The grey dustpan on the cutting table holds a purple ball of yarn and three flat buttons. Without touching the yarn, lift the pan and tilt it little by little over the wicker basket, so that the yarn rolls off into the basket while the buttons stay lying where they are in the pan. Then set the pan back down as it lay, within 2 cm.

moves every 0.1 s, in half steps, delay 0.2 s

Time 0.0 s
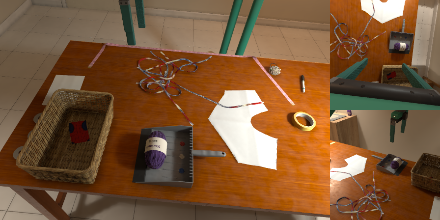C549 R480604416511598485484487402128e567542441

hold
R507502497
R516504493500500502500
R529512485501500506500
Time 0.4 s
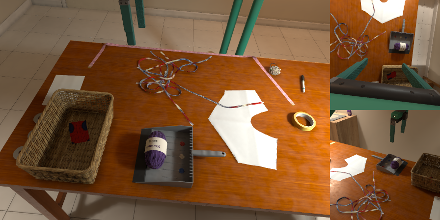C549 R480605416511598485484487402128e567542441

R545522478502500509500
R560534470504500511500e577536510
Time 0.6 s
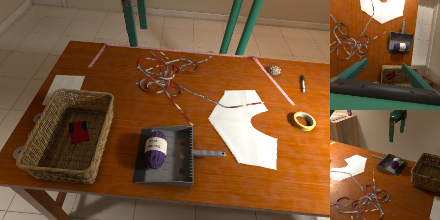C549 R482605415510598485484487402128e569543442

R569542466505498515496e590546517
R574552465507498518500e596560520
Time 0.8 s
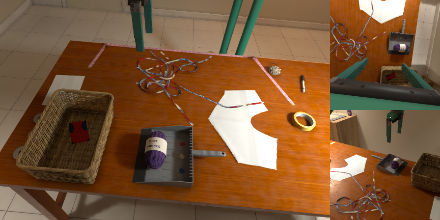C549 R488608412506599487484488402128e575546442

R571558466507498520485e593568525
R569562466506498521500e588574528
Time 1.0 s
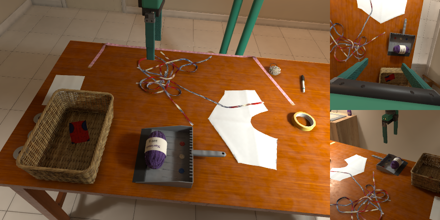C549 R496614408500599489486489402124e585551444

R567564468506500521478e582578531
R563568469506500521500e571580533
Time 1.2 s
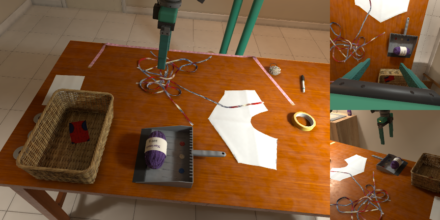C549 R504620405492599492487491401110e596559446

R561570468506498521477
R558574470506498521500
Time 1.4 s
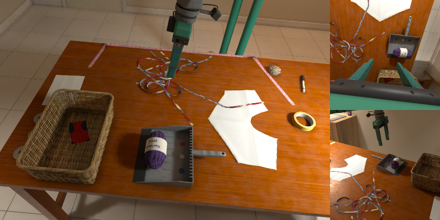C549 R511628401484599494488492401088e605568450

R554578473507498520480
R549582474507498520500e536580535
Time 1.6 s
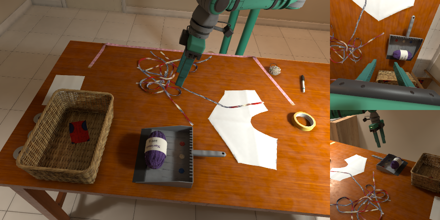C549 R518636397476597497489494401065e612577454

R544584473504498521492e528576534
R537588476505498519500e519578532
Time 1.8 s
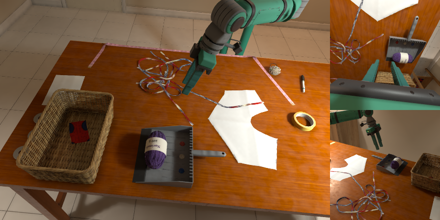C549 R523645394468595500490496401044e617587458

R530592481505498517500e507578526
R519586485504498513500e500568520
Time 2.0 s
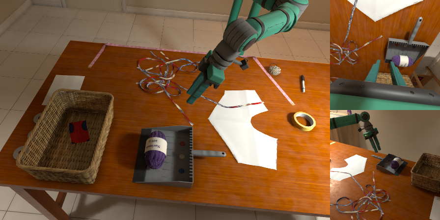C549 R528654391460592501491498400036e620596462

R508576491502500511500e495556515
R500556498501500506500
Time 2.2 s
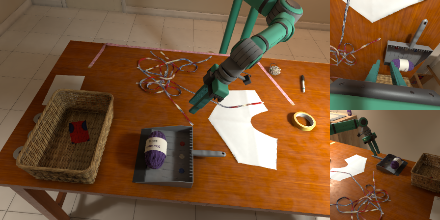C549 R531665389455589503492499400036e621605464

R500538500502498502500
R500520498500498502500
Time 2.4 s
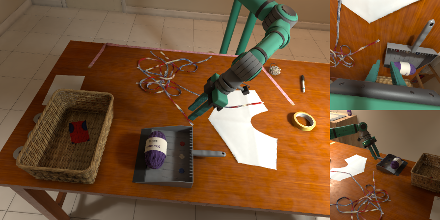C549 R530673389451587504491500400036e620611466

hold
hold
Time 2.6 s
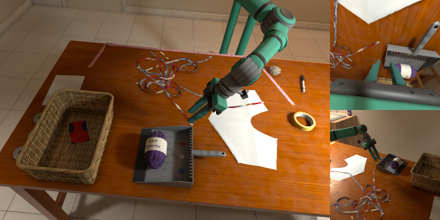C549 R531676389450587505492501400036e620614467

R496500499
R494500499
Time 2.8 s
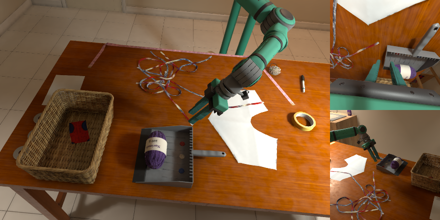C549 R532676389450586504492500400036e620615467

R494504499
R492514501
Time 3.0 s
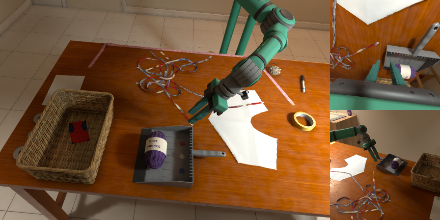C549 R531676389450587504492500400036e620615467

R484528501
R473542501
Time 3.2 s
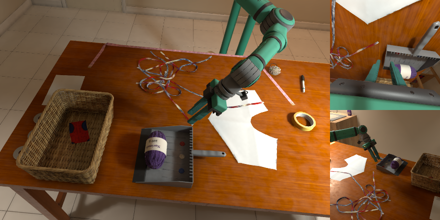C549 R530677389450587504492500400036e619615467

R471552501e481524494
R471554503500500500490e481522494
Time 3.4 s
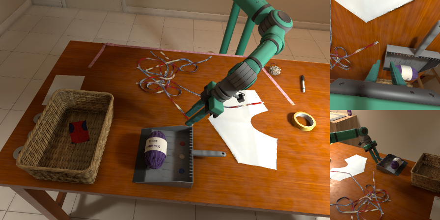C549 R528681389450587504492500400036e618617466

R471548503
R473542501498498500486
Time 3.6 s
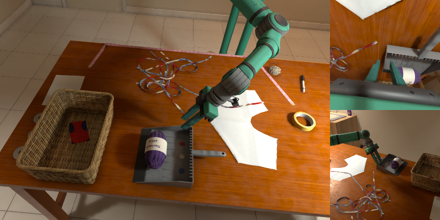C549 R525687389450587504492500400036e616620466

R479536502
R486526501500500500500
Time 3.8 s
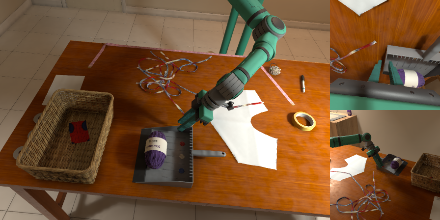C549 R521692389450587504492500400020e613623465

R492516501
hold
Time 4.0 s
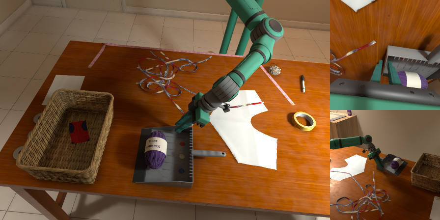C549 R519696389450587504492500400020e612625465

hold
R500498500500500500492
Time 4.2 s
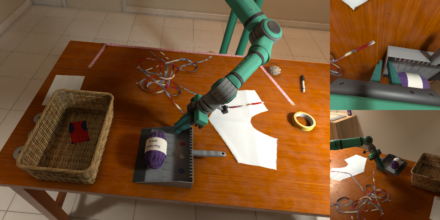C549 R519697389450587504492500400020e611626465

hold
hold
hold
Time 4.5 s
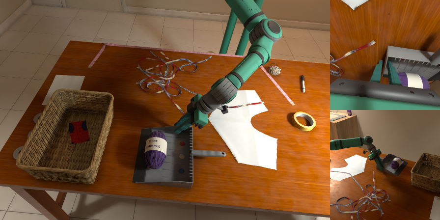C549 R519697389450587504492500400020e611626465

R500500500500500500488
hold
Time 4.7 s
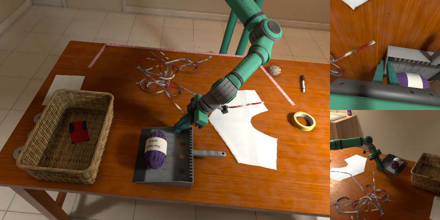C549 R519697389450587504492500400012e611626465

hold
hold
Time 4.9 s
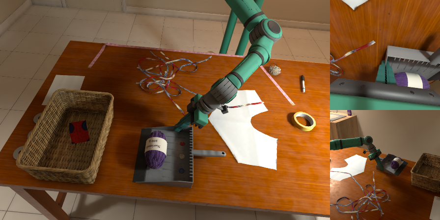C549 R519697389450587504492500400002e611626465

R500494500
R498484500
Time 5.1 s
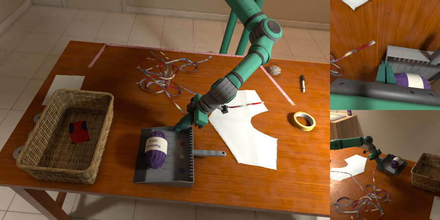C549 R519697389451587504492500400003e611626464

R498468498498500500500
R498458498496500497500e511470494
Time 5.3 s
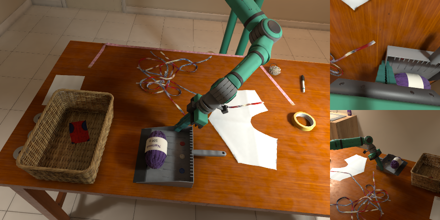C549 R519697389451587505492500400003e611626464

R496446499496500497500e512464492
R494432501498500498500e510462490
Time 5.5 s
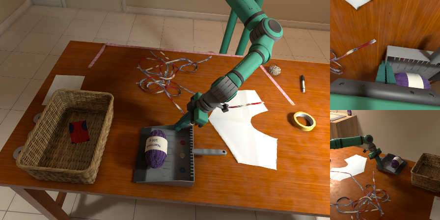C549 R519694389451587505492501400003e611624464

R486418501e506458487
R475414504496502499500e503456484
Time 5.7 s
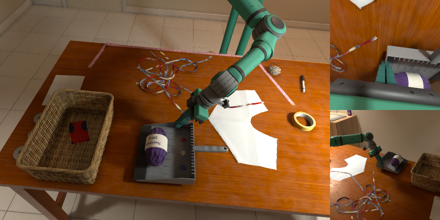C549 R518688389453588505492501400003e612620462

R458416505e493460480
R444422508497500504500e486466477
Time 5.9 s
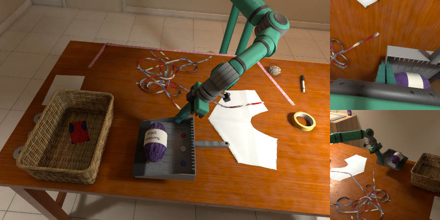C549 R517680390454588505493502400002e612615460

R427438511e476476475
R416454513499500506500e468488474
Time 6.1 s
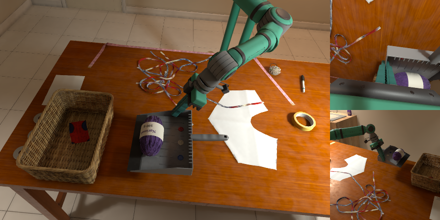C549 R513671390455589504492501400003e611610458

R408470514499502508500e462496473
R406480513497500508500e458500474
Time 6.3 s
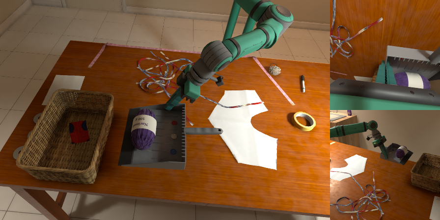C549 R505664392454589504492501400003e608607455

R408488514497500508500e456504476
R414492513e455504478
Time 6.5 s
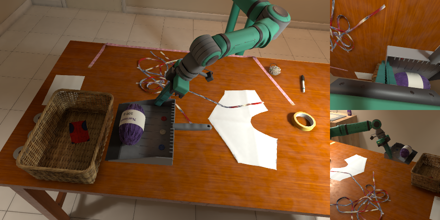C549 R495660393452588505492501400003e604606451

R423496510e459504480
R433496510497500504500e462502483
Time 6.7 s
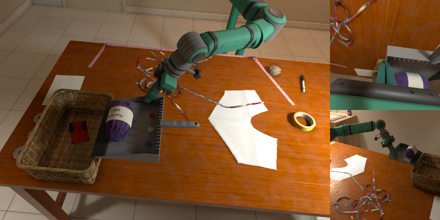C549 R485659395451587505492501400003e598606448

R448496507498500502500e470498486
R458494505496500499500e472492487
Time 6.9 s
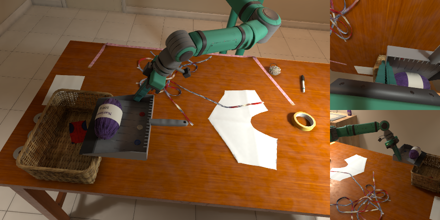C549 R476659396450586505492501400003e592606445

R469494502496500499500e479492490
R481496503496500499500e487494494
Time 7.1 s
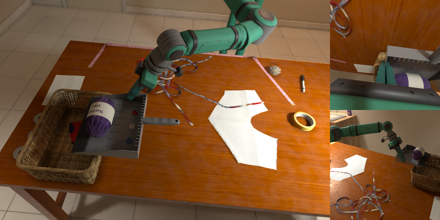C549 R470659397450586505492502400003e588606443

R491496502e496498497
R496496499496500501500e502500500
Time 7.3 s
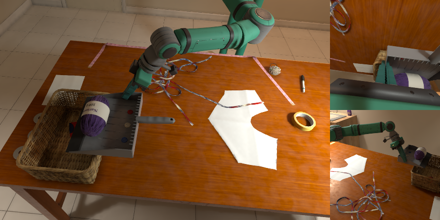C549 R466658398451587505492501400003e585604442

R500498498e504500501
hold
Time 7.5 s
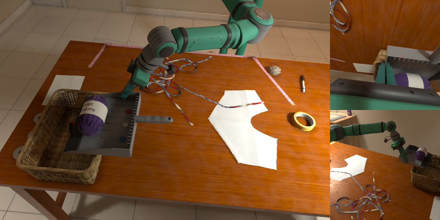C549 R465658398451587505492501400003e584604441

hold
hold
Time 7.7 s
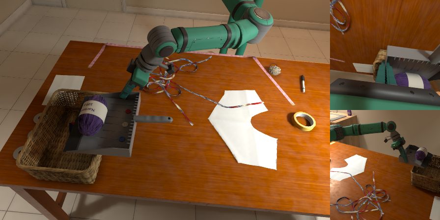C549 R465658398451587504492500400003e584604441

R500496500
R498492500496500499500
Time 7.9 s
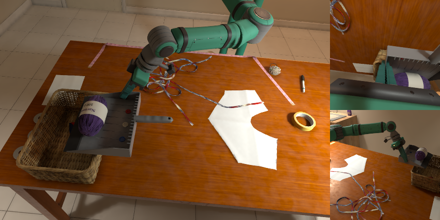C549 R465658398451587504492500400003e584604441

R498490498496500497500
R498492498497500495500
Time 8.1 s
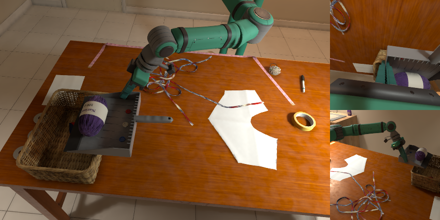C549 R465658398451587504492500400003e584604441

R500492498
R500492500496500497500
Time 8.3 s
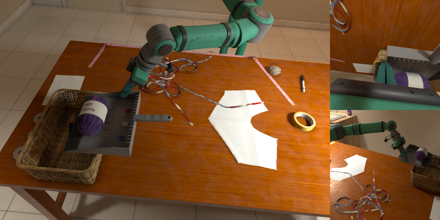C549 R465657398453588504492500400003e584603441

R500492500496500497500
R498492502496500497500
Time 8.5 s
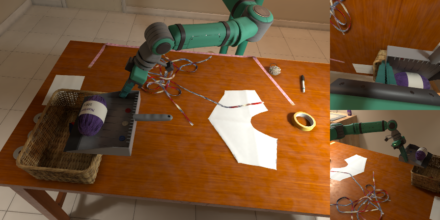C549 R465657398454589504492500400003e583601440

R498492500496500497500
R498492498496502497500
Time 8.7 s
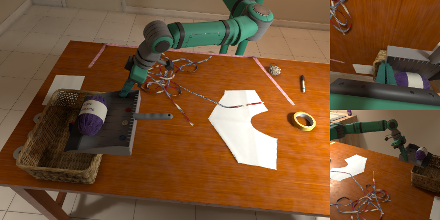C549 R465656398456590504492500400003e582600440

R498492498496500497500
R498492500496500497500
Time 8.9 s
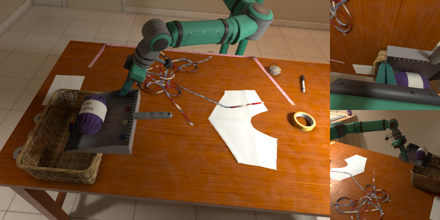C549 R464655398457590503492500400003e581599439

R498492500497500495500
R498492500
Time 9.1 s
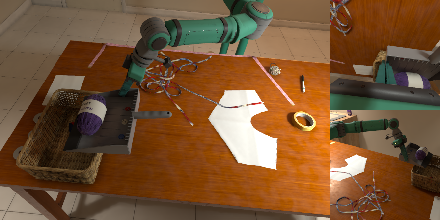C549 R464655398458591503492500400003e580598439

R498492500496500497500
R500492498496500497500
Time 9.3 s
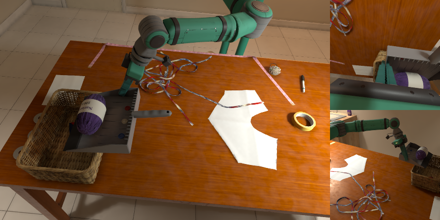C549 R464654398460592503492500400003e579597438

R498492500496500497500
R498494500496500497500
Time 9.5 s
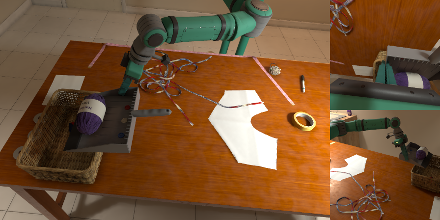C549 R464654398462592503492500400003e579596438

R498496500
R500496498
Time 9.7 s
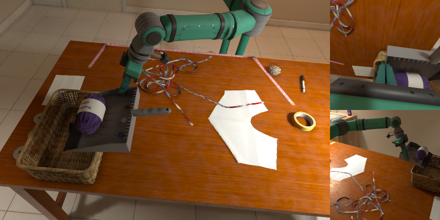C549 R464653398463593503492500400003e578594437

hold
hold
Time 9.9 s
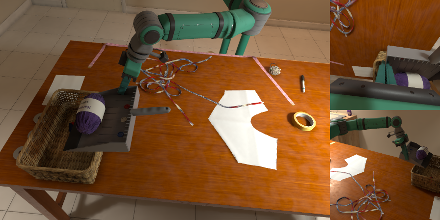C549 R464653398464593503492500400003e577594437

hold
hold
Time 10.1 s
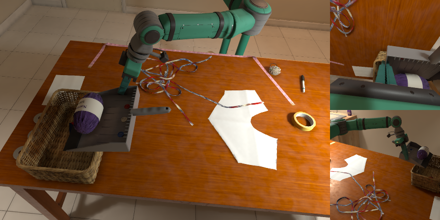C549 R464653398464593503492500400003e577594437

hold
R498498498
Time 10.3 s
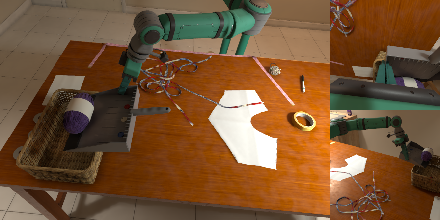C549 R464653398464593503492500400003e577594437

hold
hold
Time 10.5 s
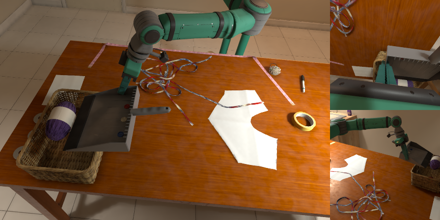C549 R464652398464593502492499400003e577594437

hold
hold
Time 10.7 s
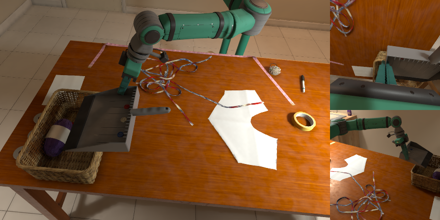C549 R464653398464593502492499400003e577594437

hold
hold
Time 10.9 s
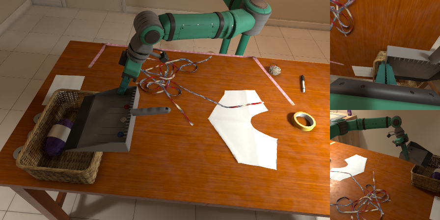C549 R464653398464593502492499400003e577594437

hold
R506500499
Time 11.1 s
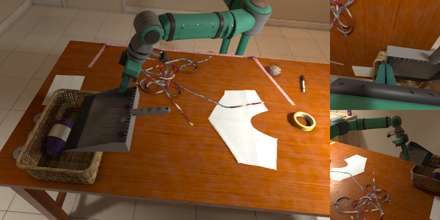C549 R464653398464593502492499400003e577594437

R517502497500500502500
R529504495499500506500
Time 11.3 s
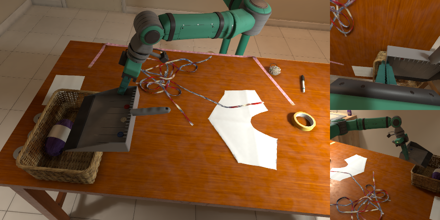C549 R464653398464593502492499400003e577594437

R542506491499500508500e544512516
R555508490499500508500e553516522
